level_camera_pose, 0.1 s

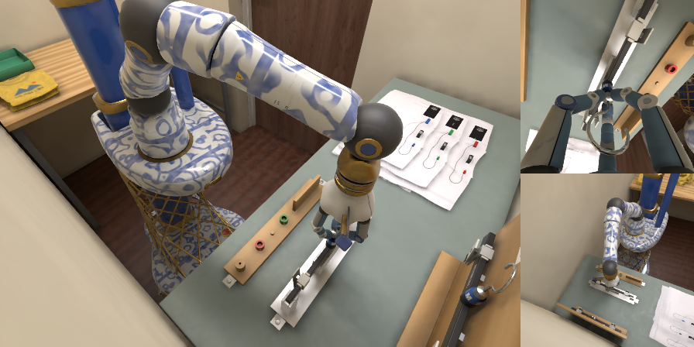R 139 494 285, -1 100 -1, -69 0 72, 10, tips 0 -12 146, 12 7 146, -12 7 146. Base. Camera 613, -1 75 66, 100 2 0
R535624321499600499431500572010t500500500i500500500m500500500 B500500500

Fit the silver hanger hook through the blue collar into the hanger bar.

R535625321499600499431500572000t500512494i484493491m516492490
